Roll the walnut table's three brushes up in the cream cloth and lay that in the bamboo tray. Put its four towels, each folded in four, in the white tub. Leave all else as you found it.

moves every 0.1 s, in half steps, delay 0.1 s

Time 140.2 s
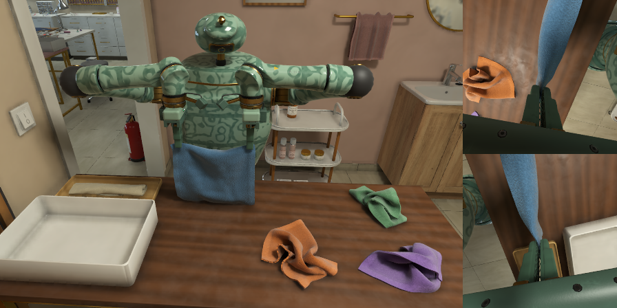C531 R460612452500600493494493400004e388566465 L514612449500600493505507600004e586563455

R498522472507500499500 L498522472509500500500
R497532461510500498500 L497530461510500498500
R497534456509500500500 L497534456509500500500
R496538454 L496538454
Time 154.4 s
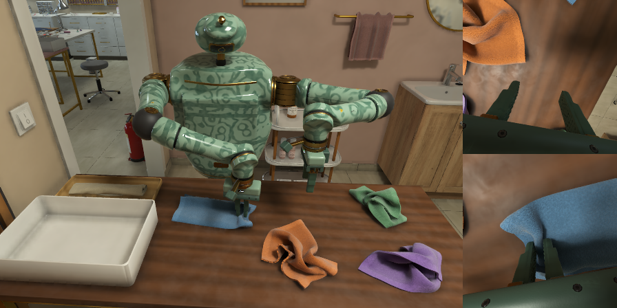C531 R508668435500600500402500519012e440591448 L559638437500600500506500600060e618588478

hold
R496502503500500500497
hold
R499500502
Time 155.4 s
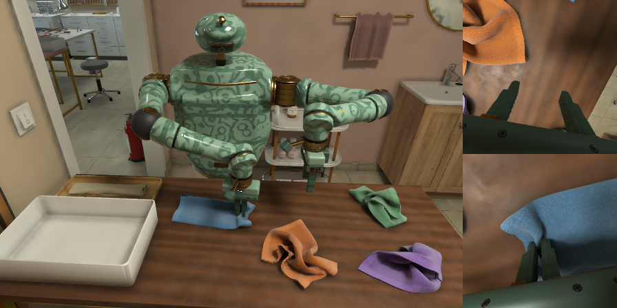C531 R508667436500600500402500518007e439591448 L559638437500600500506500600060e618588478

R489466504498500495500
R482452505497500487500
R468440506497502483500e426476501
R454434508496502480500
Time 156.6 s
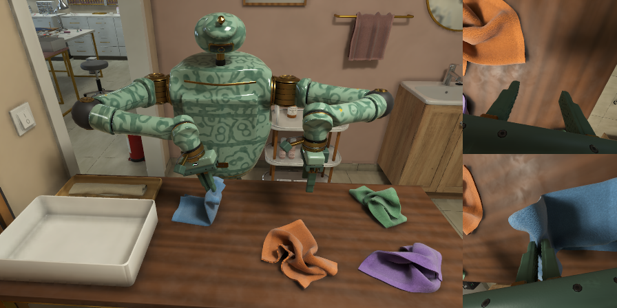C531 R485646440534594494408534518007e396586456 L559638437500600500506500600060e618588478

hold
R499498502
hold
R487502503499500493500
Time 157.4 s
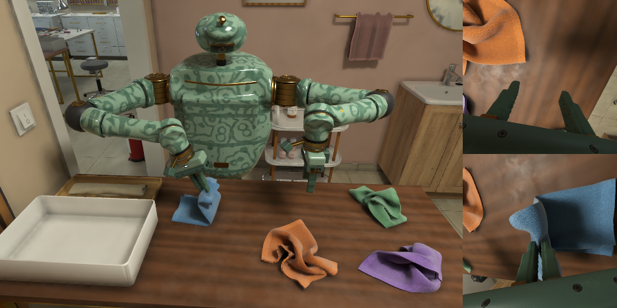C531 R476649442547588491414548516007e378596468 L558638437500600500506500600060e618588478

R450546511494502471500
R460546509495502475500
R469540509495500478500
R478530505495500484500
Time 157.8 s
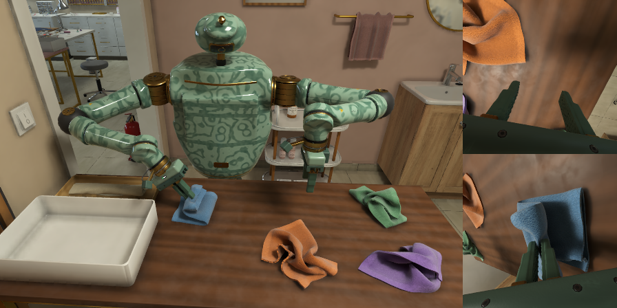C531 R466658444564576488426565515007e366606484 L559638437500600500506500600060e618588478

R490516502
hold
hold
hold
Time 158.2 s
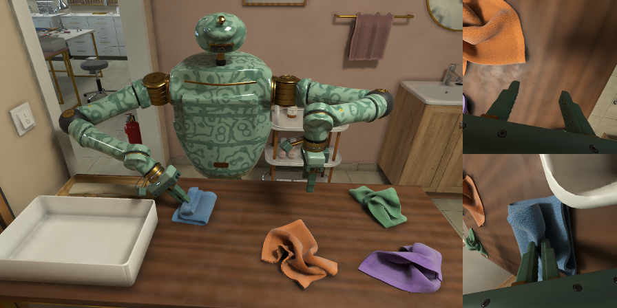C531 R464662444568572486429569513007e365608487 L559638437500600500506500600060e618588478

R502494501502500501500 L499498502499500502504
R514476498504500511500 L491494505500500509500
R529456494505500521500 L483492507503500517504
R532450494505500525500 L479490510503498521500
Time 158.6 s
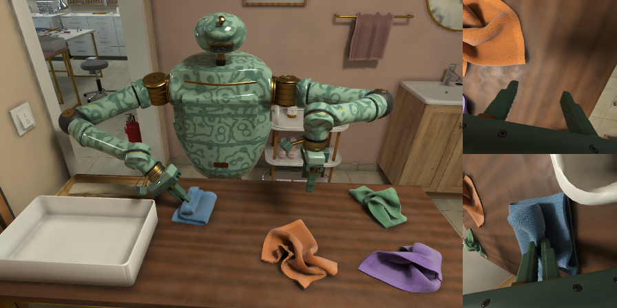C531 R466658444564576488425565515007e368604481 L557637437496600500506500600069e619588479

R527454495504498524500 L479488510503498521505
R524458496505498522500 L479488512503500521500
R521458497505500522500 L477488511502500523504
R517454497505500522500 L479488510502498523500
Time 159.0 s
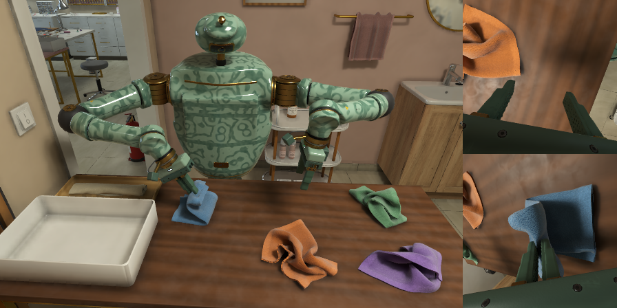C531 R471649442550586491415550516007e377595469 L552635439480598502505499600078e621589483

R510450498505500522500 L479486510502498523504
R506448501506500523500 L479486512501500521500
R504448500506500523500 L479488512501500521505
R500446500505500522500 L479488510502498523500
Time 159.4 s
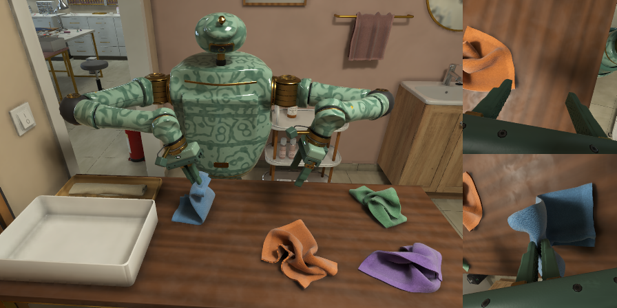C531 R474638442534594494408535518007e386581462 L548632441465593502504499600087e623590487

R492446503505498522500 L479486510502498523504
R489448504505498521500 L477486511503498521500
R486446502505500521500 L477486511503500521505
R478432505504500524500 L479486510503500521500
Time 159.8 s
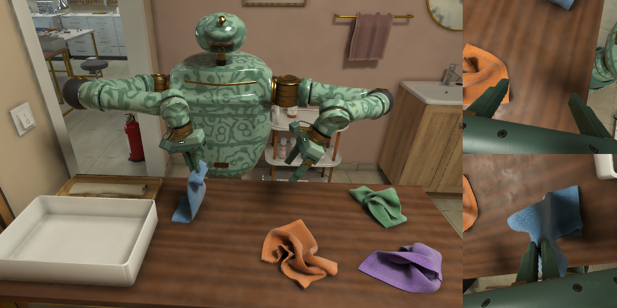C531 R472627442519598497404519518007e392568462 L543629443450586503503498600096e624591490

R472418506503498526500 L479486510502498523504
R472420506497492523497 L479484510502498523500
R474438503490484520500 L482486509501498521500
R485466499 L488492505501500512500
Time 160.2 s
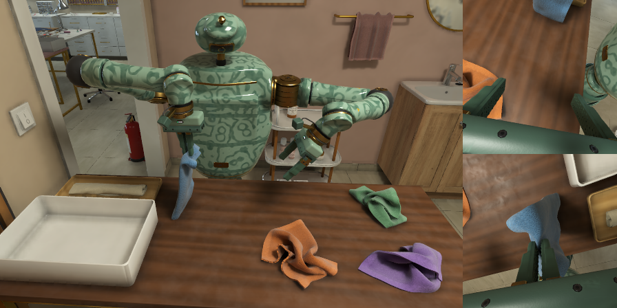C531 R467611443503600496401503515006e396554466 L539626445436577504503498600100e626592494

R496488500496496504500 L496496503500500504500
L499498502
L499500502
hold
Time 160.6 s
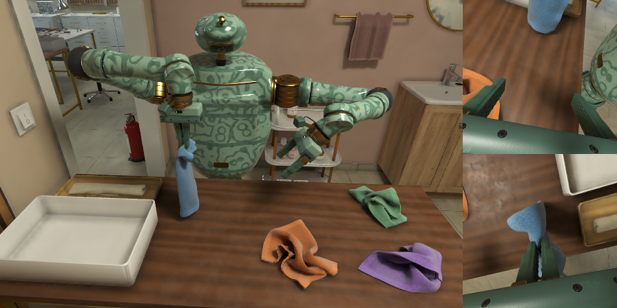C531 R465608443500600493401500511006e396553467 L538626445433574503503498600100e626592495

hold
hold
hold
hold
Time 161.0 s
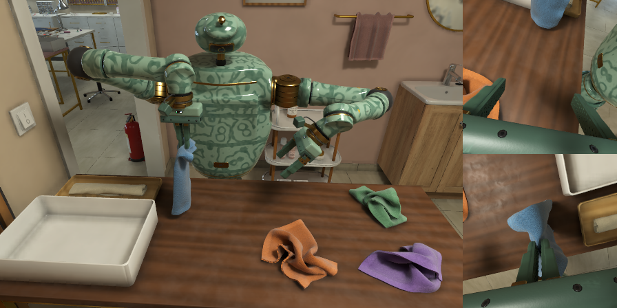C531 R465608443500600493401500511006e396553467 L538626445433574504503498600100e626592494

hold
hold
hold
hold
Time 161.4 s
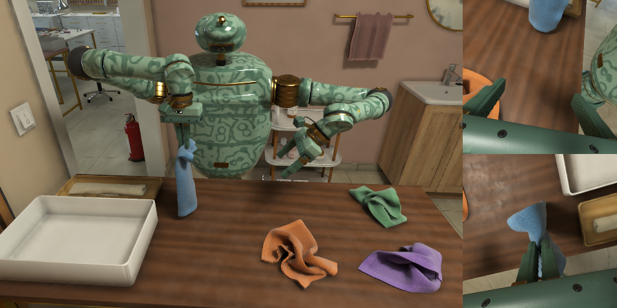C531 R465608443500600493401500511006e396553467 L538626445433574504503498600100e626592494

hold
hold
hold
hold
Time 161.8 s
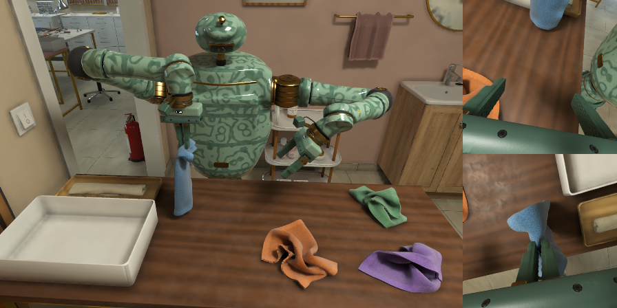C531 R465608443500600493401500511006e396553467 L538626445433574504503498600100e626592494

hold
hold
hold
hold
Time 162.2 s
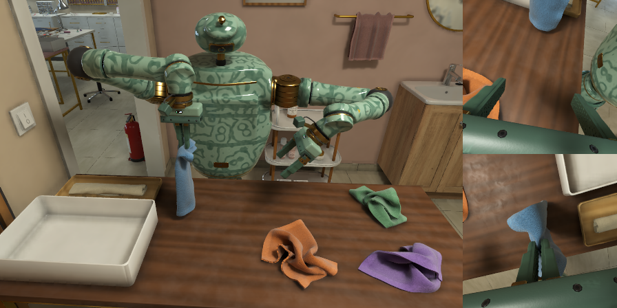C531 R465608443500600493401501511006e396553467 L538626445433574504503498600100e626592494

hold
hold
hold
hold
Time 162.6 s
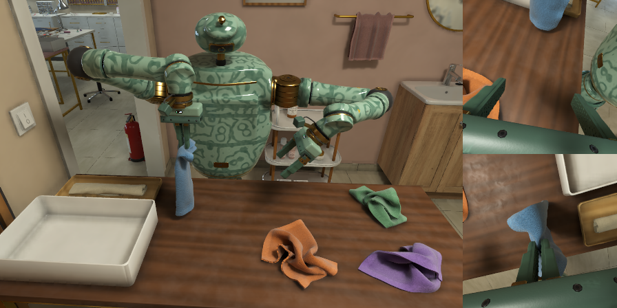C531 R465608443500600493401501511006e396553467 L538626445433574504503498600100e626592494

hold
hold
hold
hold
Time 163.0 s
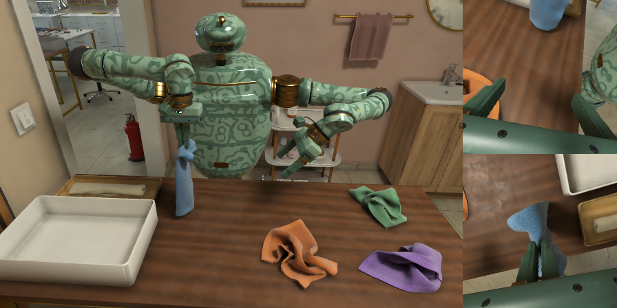C531 R465608443500600493401501511006e396553467 L538626445433574504503498600100e626592494

hold
hold
hold
hold
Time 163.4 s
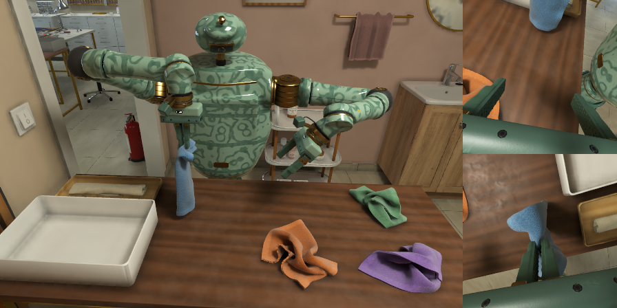C531 R465608443500600493401501511006e396553467 L538626445433574504503498600100e626592494

hold
hold
hold
hold
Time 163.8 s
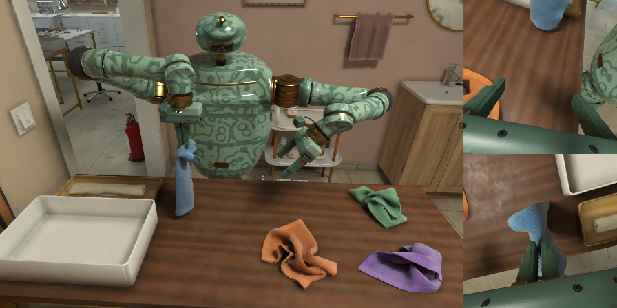C531 R465608443500600493401501511006e396553467 L538626445433574504503498600100e626592494

hold
hold
hold
hold
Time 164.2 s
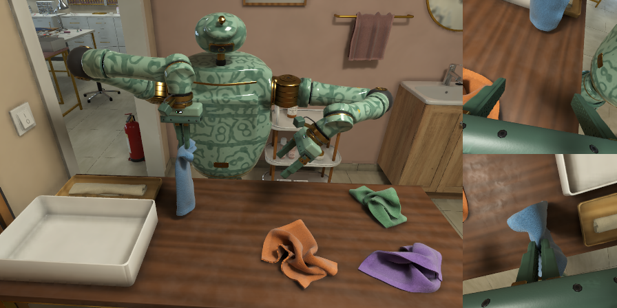C531 R465608443500600493401501511006e396553467 L538626445433574504503498600100e626592494

hold
hold
hold
hold
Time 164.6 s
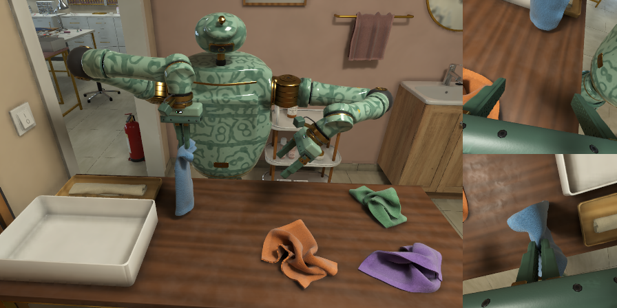C531 R465608443500600493401501511006e396553467 L538626445433574504503498600100e626592494

hold
hold
hold
hold
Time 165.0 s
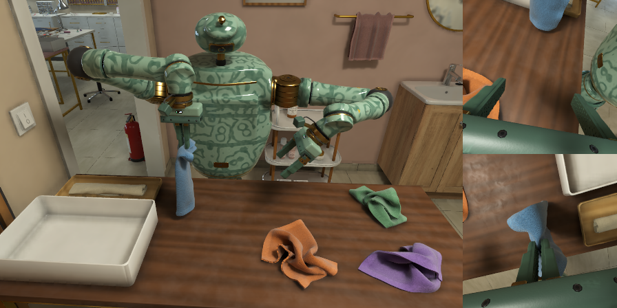C531 R465608443500600493401501511006e396553467 L538626445433574504503498600100e626592494

hold
R493484488499498502500
R489470472497496501500
R487464467496496500500
R487464467495496502500
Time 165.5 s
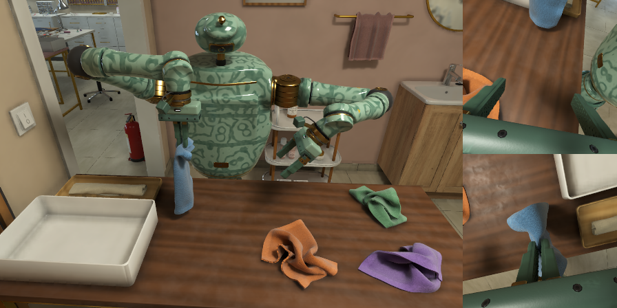C531 R464604439500600492400500510006e396552468 L538626445433574504503498600100e626592494

R489464468495496502500
R489464468495496502500
R487464467495496502500
R484466470496496500500
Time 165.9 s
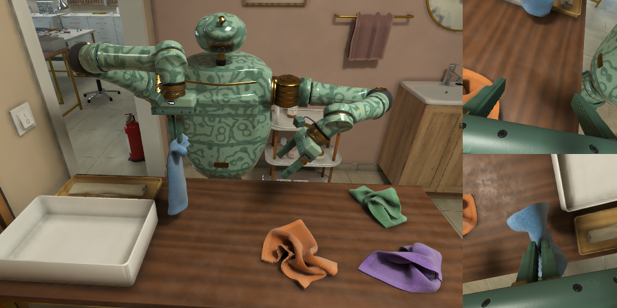C531 R462596432499599488400500507006e397550469 L538626445433574504503498600100e626592494

R469478473
R452490476
R444496477502498501500
R443498476
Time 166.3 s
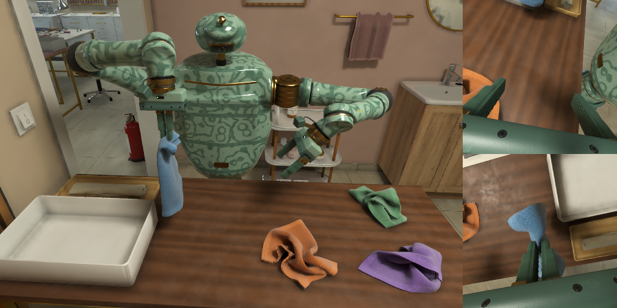C531 R456592427500599487400501506006e394551470 L538626445433574504503498600100e626592494

R444498477502500501500
R442496478
R442496478502500501500
R442498478
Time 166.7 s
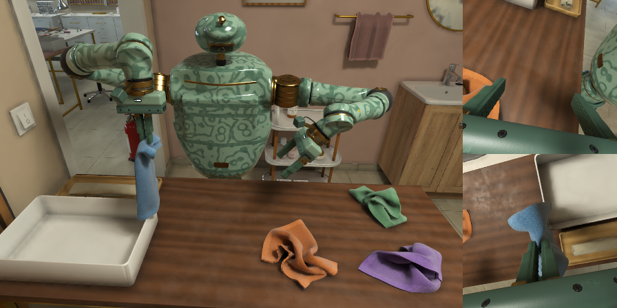C531 R442592420500599489400500506006e387554472 L538626445433574504503498600100e626592494

R444498477
R444496477502500501500
R444496479
R444496479502500501500e487520500
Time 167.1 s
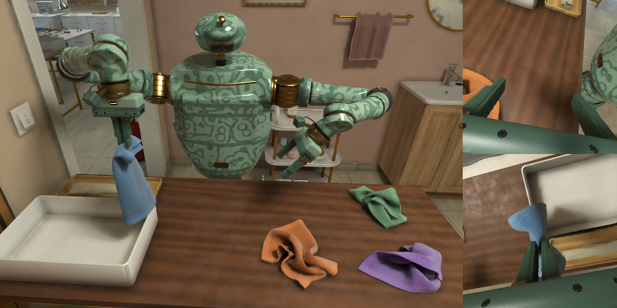C531 R430591415500600490400500506006e384557473 L538626445433574503503498600100e626592494

R442496478e488516501
R444498477502498501500e493510501
R450504484504498502500e493512501
R457510492504500500500
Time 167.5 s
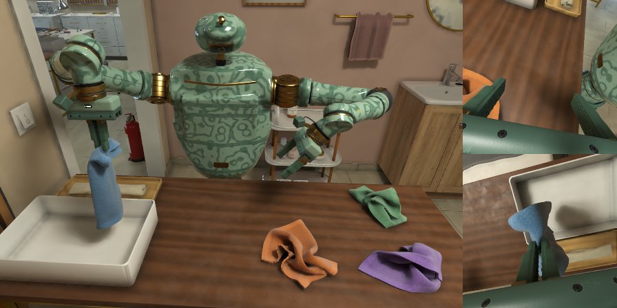C531 R419591411500600491400500506006e382559473 L538626445433574503503498600100e626592494

R458512495504500500500
R458512495506500501500
R460514496506500501500
R461514494504500500500
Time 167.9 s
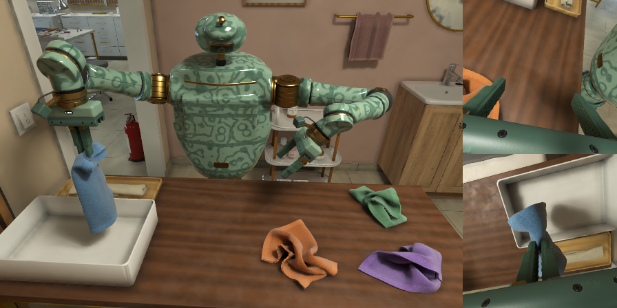C531 R409594408500600496400500506006e380562473 L538626445433574503503498600100e626592494

R459512493504498500500
R461512494504498500500
R470522497504500502500
R479532498
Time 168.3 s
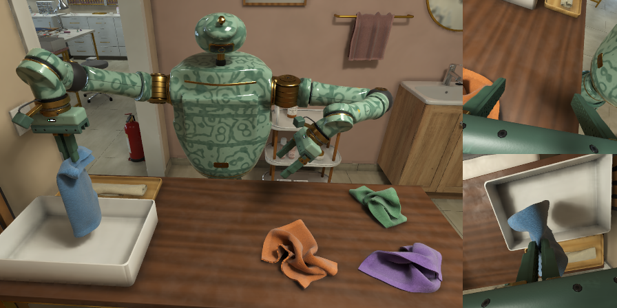C531 R400597407501600500400501505006e379565473 L538626445433574503503498600100e626592494

R484536501
R484538501
R484538501
R487536500
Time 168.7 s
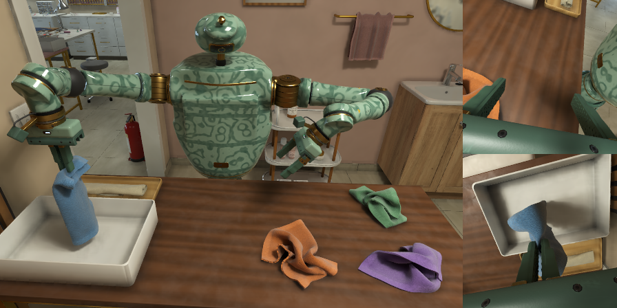C531 R397605406500600500400500506006e376570473 L538626445433574504503498600100e626592494

R490528502
R495520502
R496516503
R497514501
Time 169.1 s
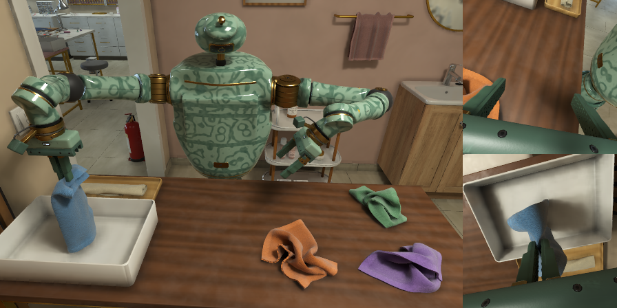C531 R395611406500600500400500506006e375573474 L538626445433574504503498600100e626592494

R497508501
hold
hold
hold
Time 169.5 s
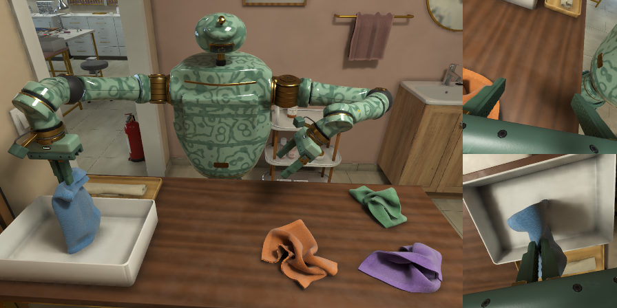C531 R394613406500600500400500506006e374574474 L538626445433574504503498600100e626592494

hold
hold
hold
hold
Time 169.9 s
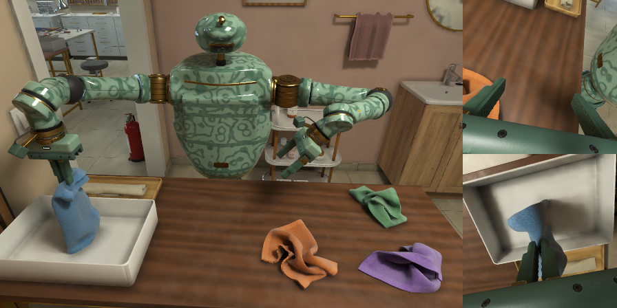C531 R394613406500600500400500506006e374574474 L538626445433574504503498600100e626592494

R502500501
hold
hold
R487510503
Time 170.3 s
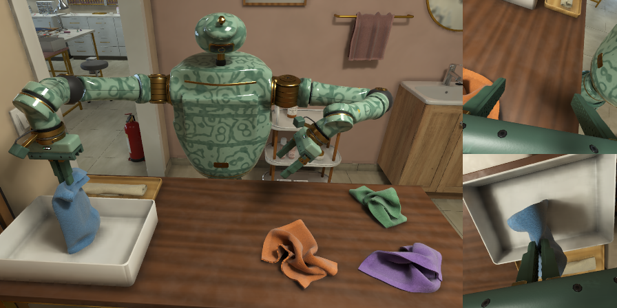C531 R395613406500600500400500506006e374574474 L538626445433574504503498600100e626592494

R476522504
R467530504499500502500
R460530505500500504500
R453536506500498504500
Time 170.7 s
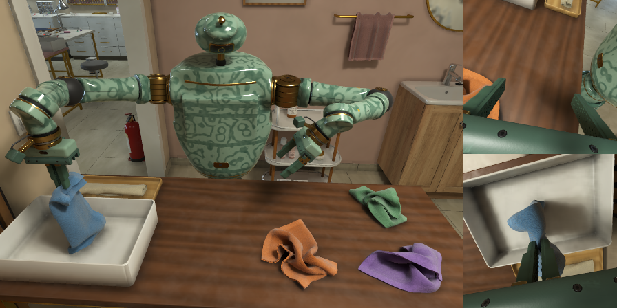C531 R389618407499600500400499506006e372578476 L538626445433574504503498600100e626592494

R448540506500498504500
R444546506500500504500
R444548506499500506500
R446550505499500506500
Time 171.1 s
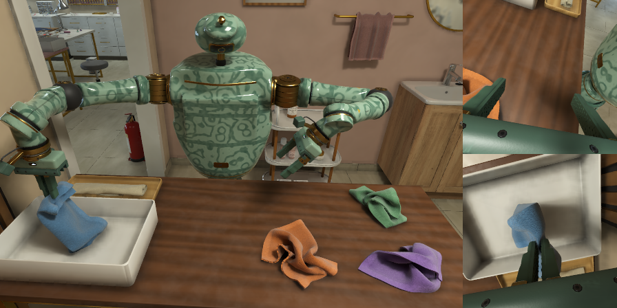C531 R378627407496600501400496506006e369583479 L538626445433574504503498600100e626592494

R446550505499500506500
R445548507502500505500
R445546507502500505500
R449546504499498506500
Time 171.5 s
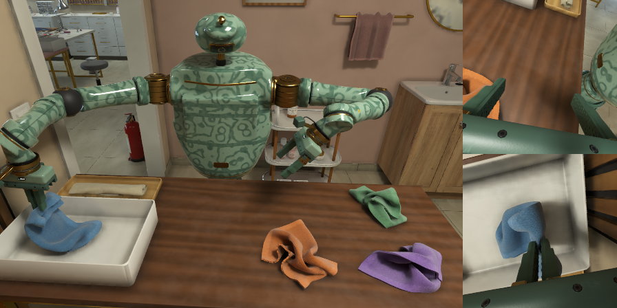C531 R366638408493600501400493506006e367588480 L538626445433574503503498600100e626592494

R455540505499498506500
R473524505
hold
hold
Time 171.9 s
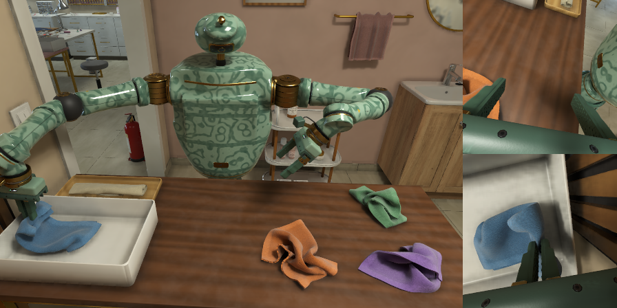C531 R358645409490599501401490505006e367591481 L538626445433574504503498600100e626592494

R500498500
hold
hold
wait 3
L462498490500502496500
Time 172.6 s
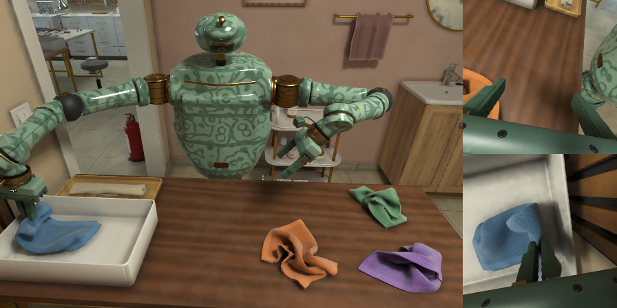C531 R358645408490599501401490505006e367591480 L538626445433574504503498600100e626592494

L423498480498502490503
L404498473497502487500
L404498473497500487500
L408498475497500487500
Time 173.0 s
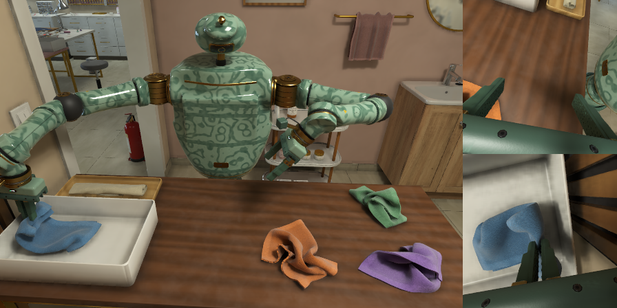C531 R358645408490599501401490505006e367591480 L522626441439579504504498600103e615593474

L408498475497502487500
L407496472497502487500
L407496472497500487503e405470426
L408496475497500487500
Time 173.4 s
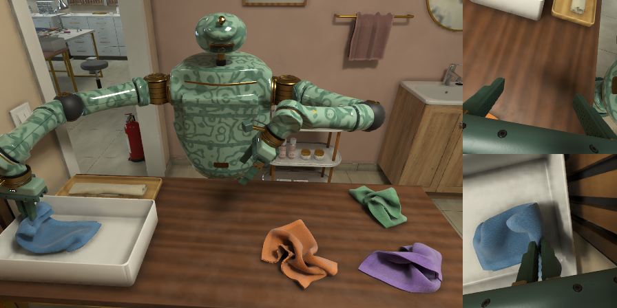C531 R358645408490599501401490505006e367591480 L503625434447585504506499600103e597589455

L408498475497500487500
L407498472497502487500
L407496472496502489500
L409496473496500489500
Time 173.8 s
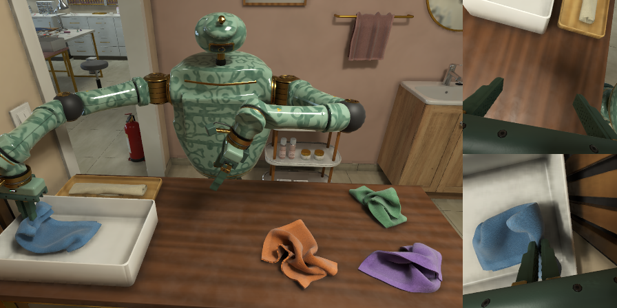C531 R358645408490599501401490505006e367591480 L483625428455589504507499600106e574583444

L408496475496500489500
L406498474497500487500
L407498472497502487503
L407496472496502489500
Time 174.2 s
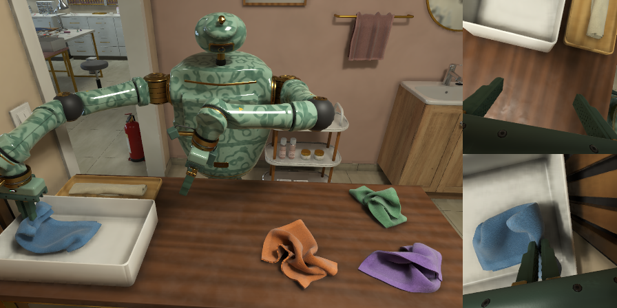C531 R358645408490599501401490505006e367591480 L463625422464593503508499600106e549580441

L409496473496500489500
L411496472495500488500
L415496474496500489500
L444496483496500494500
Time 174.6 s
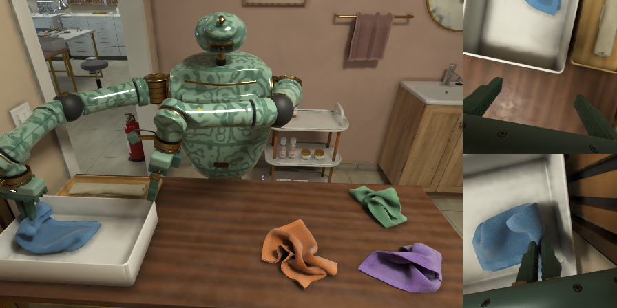C531 R358645408490599501401490505006e367591481 L444624416472596502509500600109e520579448

L478498496
hold
hold
L501498498500500500500
